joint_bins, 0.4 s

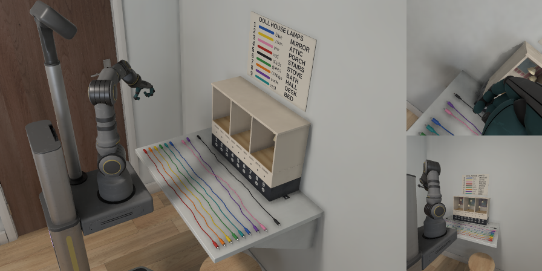R joints 17 -1 77 105 -33 52 80, 330 347 311, 0 18 -98, 100 -1 0, 26, tips 13 8 94, 14 57 92, 5 37 62. Torso joints 558. Base. Camera -234 -1272 1189, 40 74 -54, 88 -47 0

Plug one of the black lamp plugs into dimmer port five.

94 185 73 130 53 88 169 39 129 134 128 128 125 128 128 128 128 128 128 128 128
